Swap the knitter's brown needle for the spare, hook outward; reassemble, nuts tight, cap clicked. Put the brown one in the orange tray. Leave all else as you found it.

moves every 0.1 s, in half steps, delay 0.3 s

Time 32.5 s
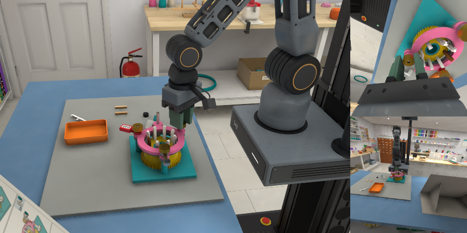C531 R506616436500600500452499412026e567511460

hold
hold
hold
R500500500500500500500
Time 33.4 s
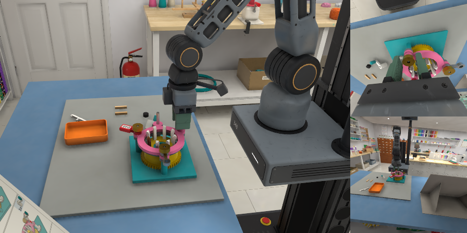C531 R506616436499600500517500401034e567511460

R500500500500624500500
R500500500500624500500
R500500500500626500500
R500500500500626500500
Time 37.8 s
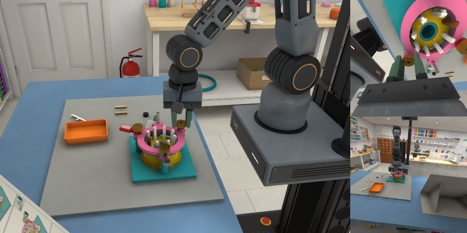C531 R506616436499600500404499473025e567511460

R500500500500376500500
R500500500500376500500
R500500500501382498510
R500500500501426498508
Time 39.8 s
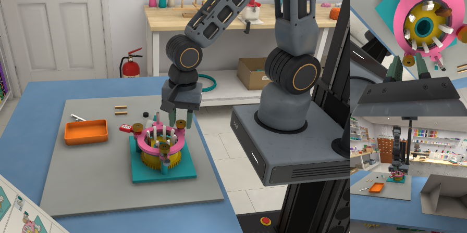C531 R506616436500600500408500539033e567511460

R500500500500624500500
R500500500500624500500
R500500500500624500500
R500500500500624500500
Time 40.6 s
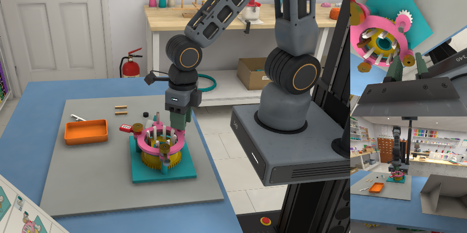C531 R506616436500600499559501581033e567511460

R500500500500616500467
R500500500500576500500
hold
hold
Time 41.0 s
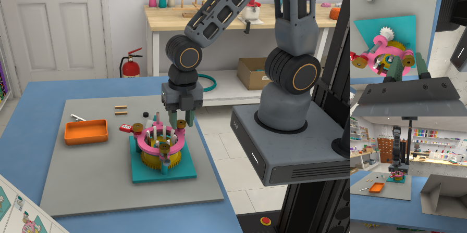C531 R506616436500600500599500516033e567511460

R500500500500500500500
hold
hold
hold
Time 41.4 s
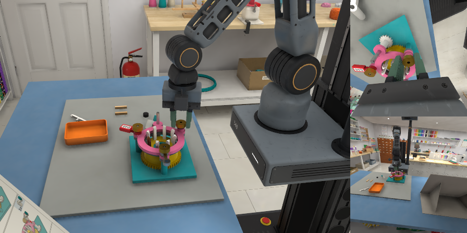C531 R506616436500600500600500493027e566511460

R500500500500450500500
R500500500500400500500
R500500500500378500500
R500500500498376499500
R500500500498374499500
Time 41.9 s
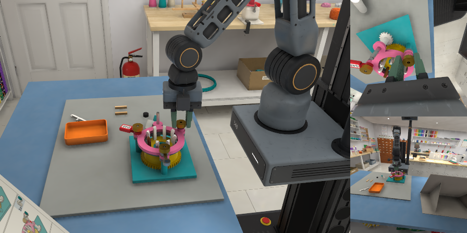C531 R507616436500600500599500517027e566511460

R500500500500376500500
R500500500500376500500
R500500500500376500500
R500500500500376500500
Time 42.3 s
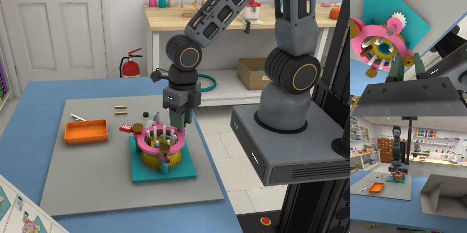C531 R507616436500600500539500592027e567511460

R500500500500376500500
R500500500500374500500
R500500500500374500500
R500500500501376498500
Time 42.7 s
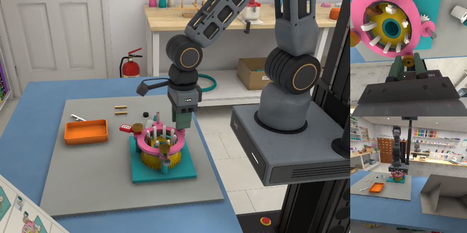C531 R507616436499600500452500588026e567511460

R500500500501376498500
R500500500498376499500
R500500500498376499500
R500500500501376498500
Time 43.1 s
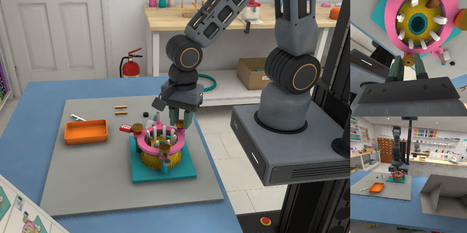C531 R507616436500600500401500517026e567511460

R500500500501374498500
R500500500500374500500
R500500500498376499500
R500500500501376498500
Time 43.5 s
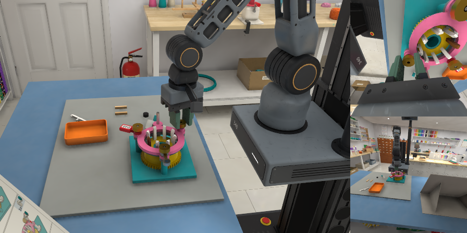C531 R506616436499600500425500433026e567511460

R500500500500384500510
R500500500500424500507
R500500500500470500500
hold
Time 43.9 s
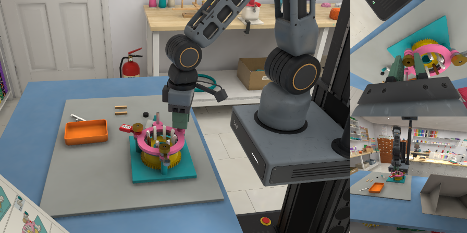C531 R506616436500600500503500400026e567511460

R500500500500508500500
R500500500500550500500
R500500500500596500500
R500500500500620500500
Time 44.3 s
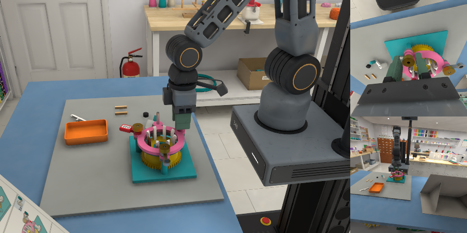C531 R506616436500600500515500401033e567511460

R500500500500624500500
R500500500500626500500
R500500500500626500500
R500500500502624501500
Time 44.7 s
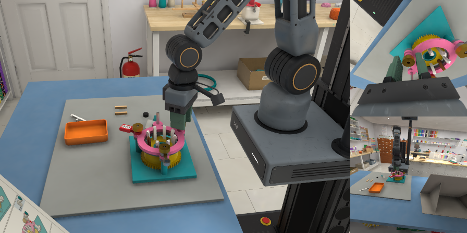C531 R506616436500600499442499419033e567511460

R500500500502624501500
R500500500500624500500
R500500500500624500500
R500500500500624500500
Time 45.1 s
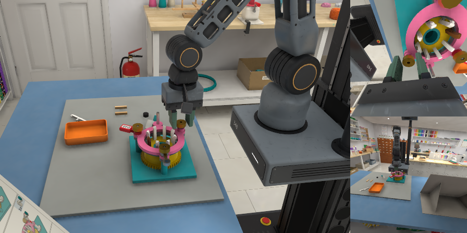C531 R506616436500600500400500495033e567511460

R500500500500626500500
R500500500500626500500
R500500500500624500500
R500500500500624500500
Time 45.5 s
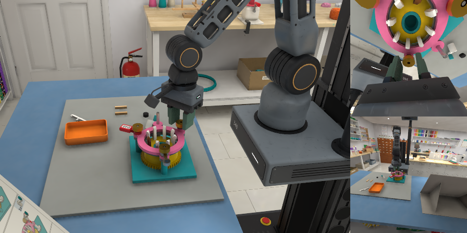C531 R506616436500600500434500575033e567511460

R500500500500624500500
R500500500500624500500
R500500500500624500500
R500500500500624500500
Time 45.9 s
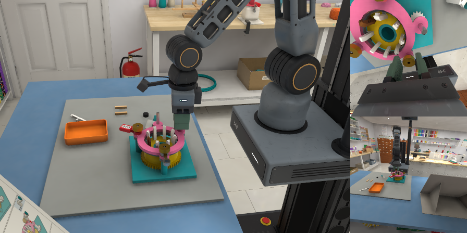C531 R507616436500600499507501600033e567511460

R500500500502624501500
R500500500502624501500
R500500500500616500467
R500500500500576500500
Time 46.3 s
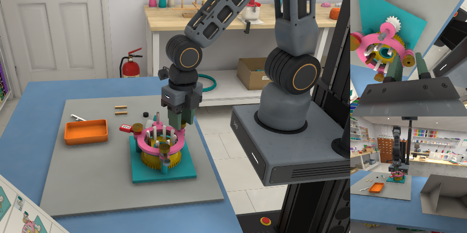C531 R506616436500600500588501547033e567511460

R499500502500530500500
R500500500
hold
hold
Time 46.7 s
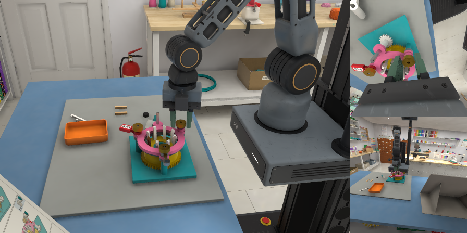C531 R506616436500600500600500493028e566511460

R500500500500492500500
R500500500500450500500
R500500500500404500500
R500500500498380499500
R500500500498376499500
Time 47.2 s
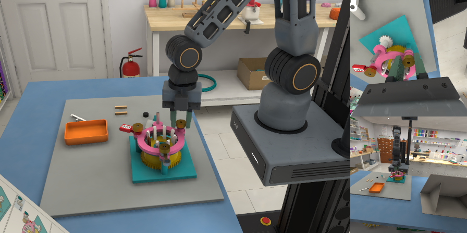C531 R506616436500600500600500499027e566511460

R500500500500376500500
R500500500500376500500
R500500500500376500500
R500500500500374500500
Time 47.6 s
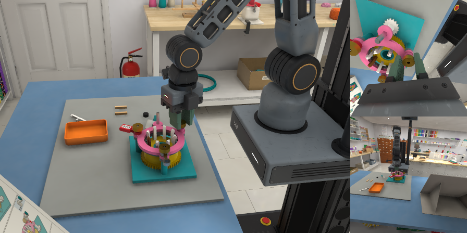C531 R507616436500600500567501574027e567511460

R500500500500374500500
R500500500501376498500
R500500500501376498500
R500500500498376499500
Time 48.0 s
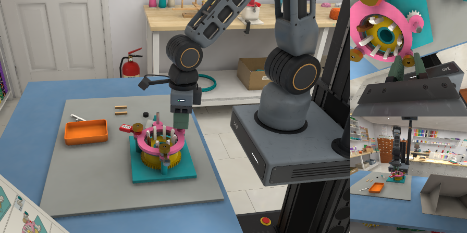C531 R507616436499600500483500599027e567511460

R500500500498376499500
R500500500500376500500
R500500500501374498500
R500500500501376498500
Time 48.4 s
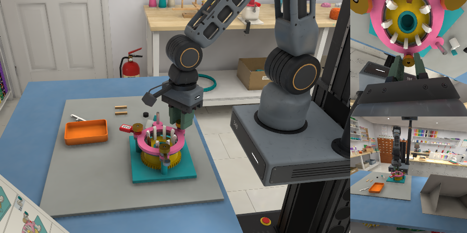C531 R507616436499600500419500558027e567511460

R500500500500376500500
R500500500499376497500
R500500500501374498500
R500500500500374500500
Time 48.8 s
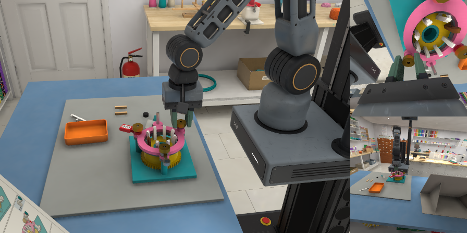C531 R506616436499600500404499472027e567511460

R500500500500376500500
R500500500500384500500
R500496500500426500500
R500494500500470500500
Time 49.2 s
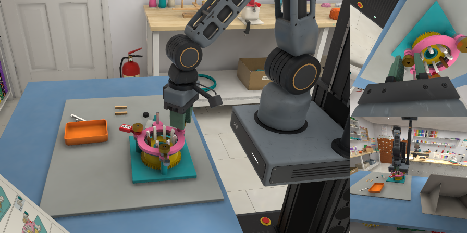C531 R506616436499600500462500408027e567511460

R500496500
hold
hold
R500488500
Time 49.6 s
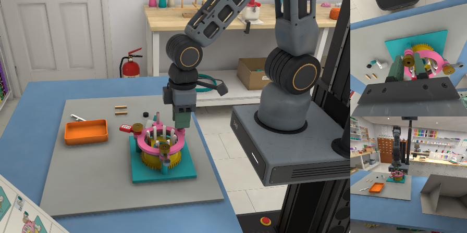C531 R507615436499600500517500401027e567511460

R499474504500506500500
R496470518500530500500
R492476535500560500500
R488494549500582500500
R484510554500594500500
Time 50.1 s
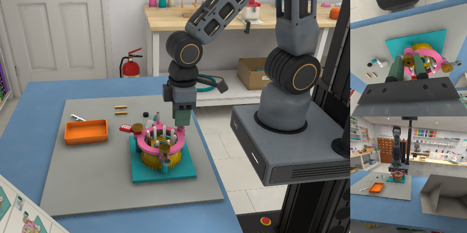C531 R506612437499600500513500401027e570511461

R485522556501600498500
R484526558501600498500
R486530559502600501500
R485532556502598501500
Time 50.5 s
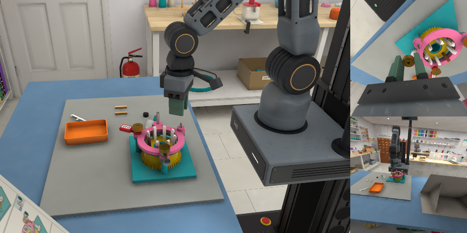C531 R504612447500600499454499411027e569511463

R485534556502598501500
R485534556502600501500
R487534557502598501500
R487534557500598500500
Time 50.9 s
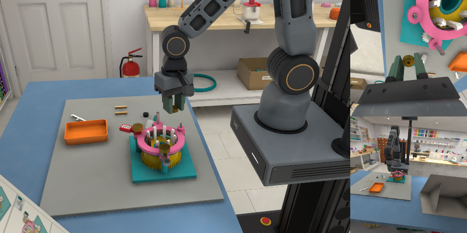C531 R501617458500600499410500455027e564512465

R485534556500598500500
R483534556502600501500
R485534556503598499500
R486534552500592500500
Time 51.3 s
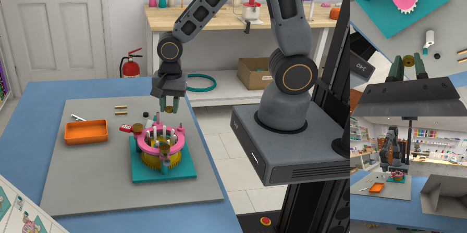C531 R497625471500600499406500534027e555515469

R490530543500576500500
R492526531502554501500
R495520515502528501500
R498516506500510500510
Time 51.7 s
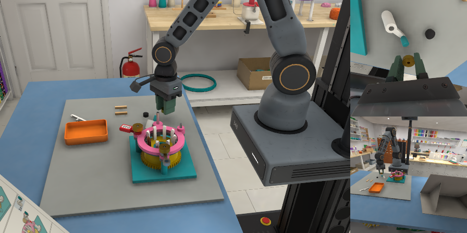C531 R494633482500600499449501586027e547519474

R502510501500502500508
hold
R501500498
hold
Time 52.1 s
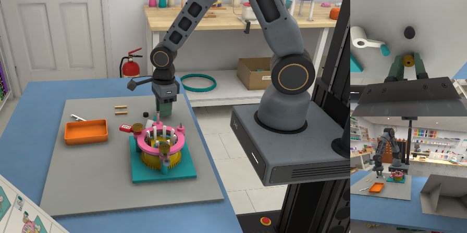C531 R493637486500600499465500594027e544520475

hold
hold
hold
hold
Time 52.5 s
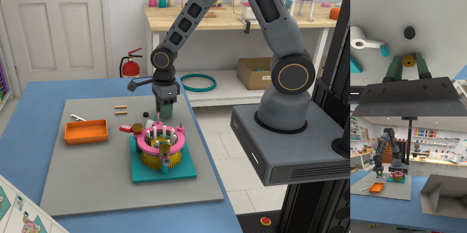C531 R493637485500600500465500594035e544520475

R500490500
R500476500500502500503
R498448493500514500500
R494424481500530500500
R488420466500552500500
R486432455501570498500
R484448448501584498500
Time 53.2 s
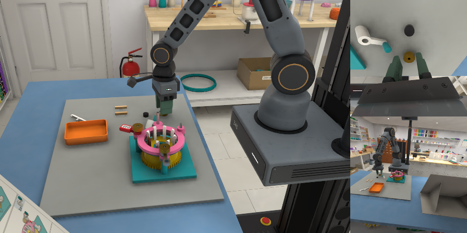C531 R493632485500600500469500595035e548518474

R485460444500590500500
R483468444500590500500
R483474444500592500500
R481478443500592500500
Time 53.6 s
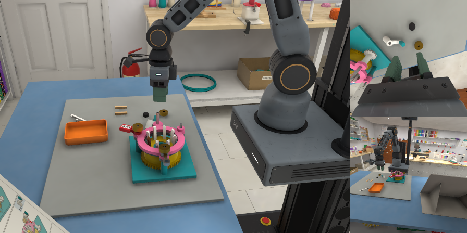C531 R490616475500600500523500597038e557514468

R484482442500594500500
R482486441500594500500
R482488441500594500500
R482488441499594502500
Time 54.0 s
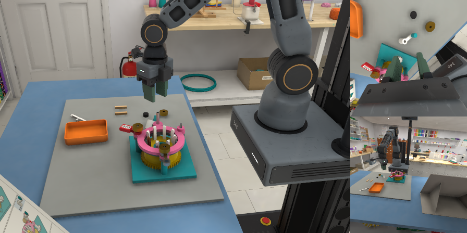C531 R487611463500600500578500562038e557514465

R484490442499594502500
R484492442500594500500
R482494441500594500500
R482500441500594500500
